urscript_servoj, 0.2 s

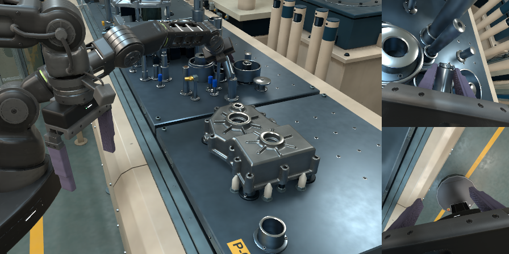R joints -68 26 -27 90 -4 80 43, 384 79 204, 0 0 -100, 0 -100 0, 110. L joints 44 51 -45 41 5 32 65, 363 950 71, 4 75 -66, 84 33 43, 38. Torso joints 595. Camera 764 -300 617, -34 76 -55, 91 41 0
servoj([-1.1835, 0.4508, -0.4627, 1.5780, -0.0618, 1.3938, 0.7569]) # right
rq_move(0) # right
servoj([0.7617, 0.8977, -0.7938, 0.7116, 0.0923, 0.5587, 1.1299]) # left
rq_move(167) # left
set_torso([0.595])

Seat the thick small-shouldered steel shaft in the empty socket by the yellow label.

servoj([-1.1836, 0.4460, -0.4636, 1.5829, -0.0630, 1.3922, 0.7560]) # right
servoj([0.7211, 0.8279, -0.7765, 0.7961, 0.0757, 0.5262, 1.0531]) # left
rq_move(255) # left
